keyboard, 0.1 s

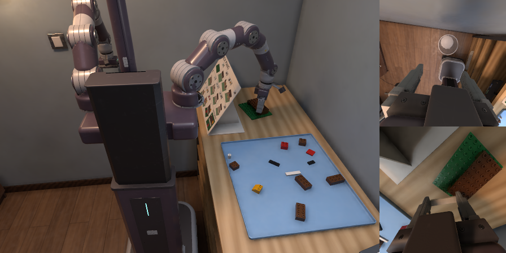R 347 813 1190, -7 100 -2, 37 5 93, 63. L -452 690 1332, 0 100 0, 100 0 3, 94. Base. Camera 886, -2 62 79, 100 4 0

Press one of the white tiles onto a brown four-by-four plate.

R> w3 q4 x10
